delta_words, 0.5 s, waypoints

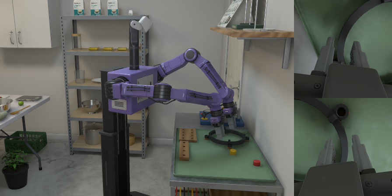R 422 641 1590, 22 97 -14, -56 0 -83, 32. L 534 641 1754, 22 97 -14, -56 0 -83, 31. Base. Camera 705, 0 25 97, 100 0 0

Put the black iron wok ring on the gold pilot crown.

R down 36 L right 1 down 35 away 2 tipaway 0 B500500500
